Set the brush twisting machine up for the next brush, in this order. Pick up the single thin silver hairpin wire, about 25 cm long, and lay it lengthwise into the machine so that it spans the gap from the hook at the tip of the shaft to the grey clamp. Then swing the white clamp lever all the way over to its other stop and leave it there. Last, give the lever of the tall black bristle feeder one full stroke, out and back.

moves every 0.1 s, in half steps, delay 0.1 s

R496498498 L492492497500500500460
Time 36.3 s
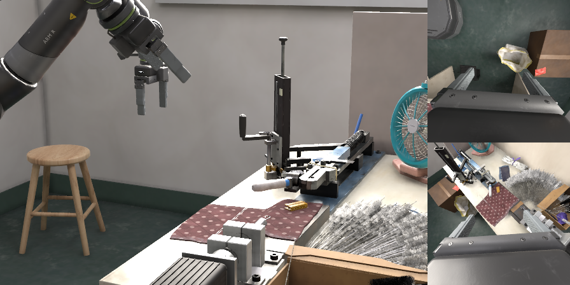C514 R481548574558573536547506412110e395558556 L456600739500600500543500590110e407490730

L498492480502506500460e484516514
L507492455506516499460e467542526
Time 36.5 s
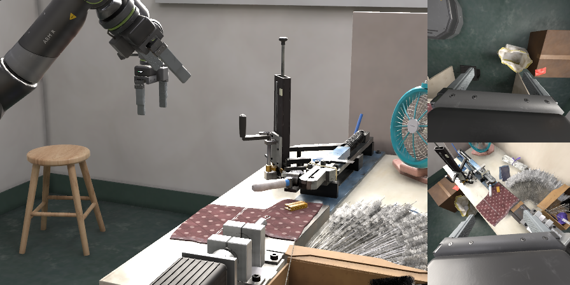C514 R481548574558573536547506412110e395558556 L456600739499600501543500590110e407490729

L516494432508526499500e463570530
L524494413512536499460e467606528
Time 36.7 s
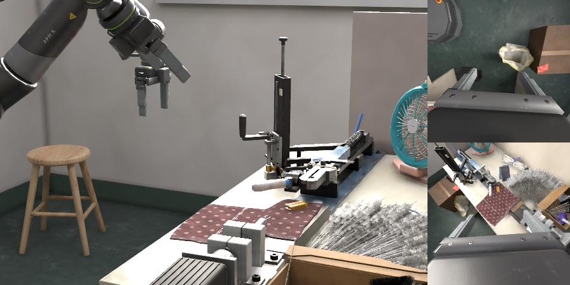C514 R481548574558573536547506412110e395558557 L458599733500600503550498586091e404494732

L535496399515540494460
R498498500 L544496396517542490460
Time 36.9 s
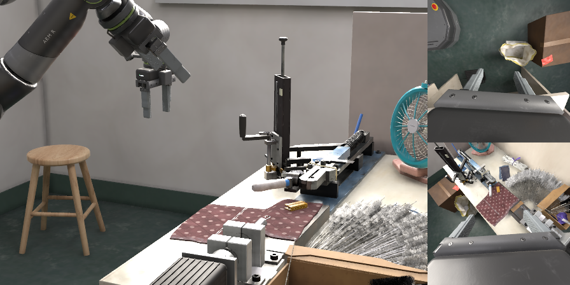C514 R481548574558573536547506412110e395558556 L462599723501600508562493578062e401503735

L548498396519542488461
L550498396521540488500
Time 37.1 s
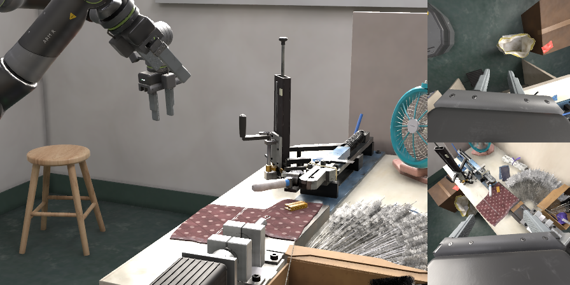C514 R481548574558573536547506412110e395558557 L467599711506599514573486567033e400519735

L553498397521540488500
L555498399523540487500
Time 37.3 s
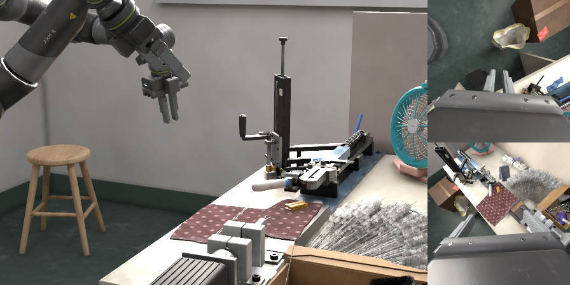C514 R481548574558573536547506412110e395558557 L473599700514597520582478553016e403537730

L555498401523538489500
R496498498 L557500403523538493500
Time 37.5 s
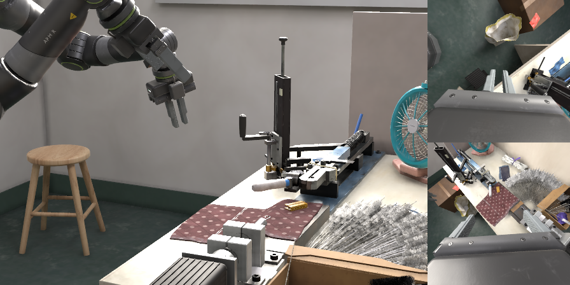C514 R481548574558573536547506412110e395558557 L480599689521594525587470538016e408554720

L562502406524538497500
L564502406525538503500
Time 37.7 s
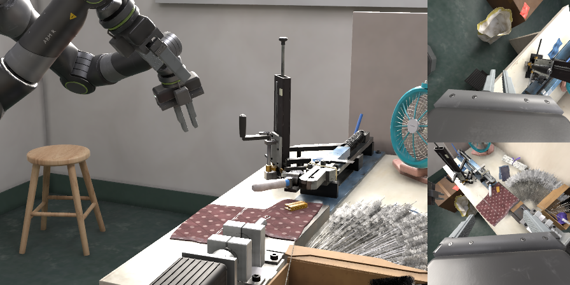C514 R481548574558573536547506412110e395558557 L487599678527592530591466523016e413567706

L566502410523538509500
L570504413520538516500
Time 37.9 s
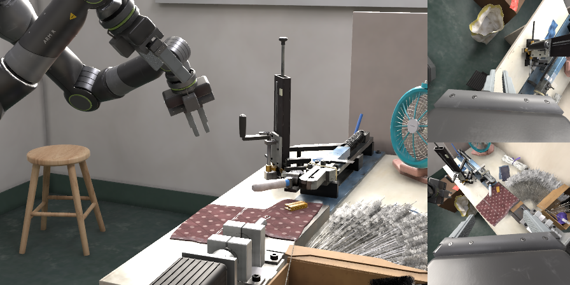C514 R481548574558573536547506412110e395558557 L494599668529590533594467506016e419575690

L575506419519538522500
L578506425515540526500
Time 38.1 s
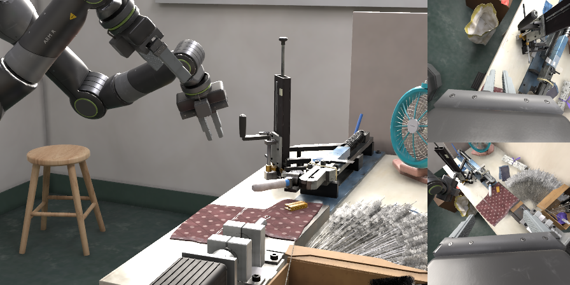C514 R481548574558573536547506412110e395558557 L503600658527589536596474491016e425576675

L577506433513540525500
L568506448510534519500
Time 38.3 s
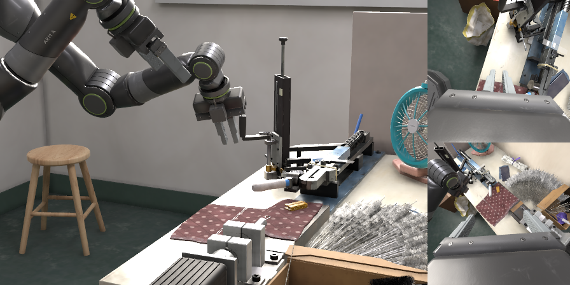C514 R481548574558573536547506412110e395558557 L512601650523590537596486475016e433572662

L549506468506524513500
L521502490
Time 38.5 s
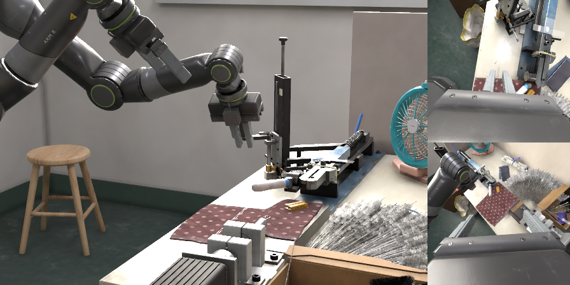C514 R481548574558573536547506412110e395558557 L519601644521590537593493464016e439566653

hold
hold
